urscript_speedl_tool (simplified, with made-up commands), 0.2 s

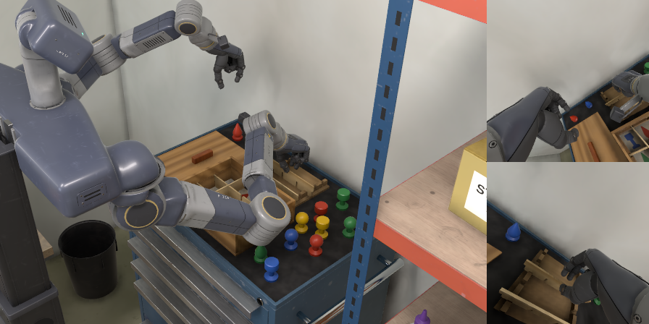R 136 1021 1399, 7 100 6, 76 -9 64, 13, tips 15 33 124, 24 61 125, 6 61 125, -10 40 66, -21 39 59. L -36 793 1478, 0 100 0, -76 0 -65, 24, tips 15 -20 124, 15 -74 125, 6 -43 74, -10 -40 66, -22 -39 60. Base. Camera 1090, 0 58 81, 100 0 0

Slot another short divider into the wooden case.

right: speedl(in_tool([0.001, -0.006, 0.054, 0.00, 0.00, 0.00]), a=5)
right: rq_move(220)
right: set_thumb([0.000, 0.000, 0.000])
right: set_index([0.000, 0.000, 0.000])
right: set_middle([0.000, 0.000, 0.000])
right: set_ring([0.000, 0.000, 0.000])
right: set_little([0.000, 0.000, 0.000])
left: speedl(in_tool([0.000, 0.000, 0.000, 0.00, 0.00, 0.00]), a=5)
left: rq_move(190)
left: set_thumb([0.000, 0.000, 0.000])
left: set_index([0.000, 0.000, 0.000])
left: set_middle([0.000, 0.000, 0.000])
left: set_ring([0.000, 0.000, 0.000])
left: set_little([0.000, 0.000, 0.000])
set_base([0.000, 0.000, 0.00])
